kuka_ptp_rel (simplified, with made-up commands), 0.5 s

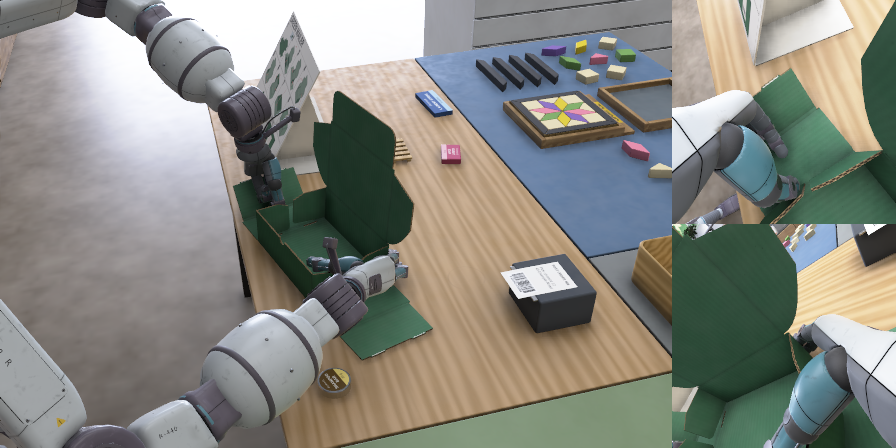R joints 38 35 -32 91 79 -35 43, 739 -89 51, 0 93 -37, 98 -8 -21, 119, tips 21 -23 146, 30 139 148, 5 141 148. L joints 104 42 -116 102 73 -67 158, 671 169 32, 10 -50 -86, -3 -87 50, 17, tips 22 -30 153, 23 -81 154, 9 -54 93. Torso joints 522. Base. Camera 301 -1141 941, 29 76 -58, 92 -38 -4

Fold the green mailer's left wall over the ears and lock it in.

R: PTP_REL {A1 0.08, A2 -0.04, A3 -0.01, A4 -0.07, A5 -0.01, A6 -0.03, A7 0.01}
L: PTP_REL {A1 1.20, A2 -5.11, A3 -2.21, A4 -1.25, A5 -1.37, A6 -6.84, A7 4.95}
L: GRIP(24.1)
L: SET_thumb({thumb_x -0.8, thumb_y 0.9, thumb_z -0.3})
L: SET_index({index_x -0.9, index_y -5.1, index_z 0.5})
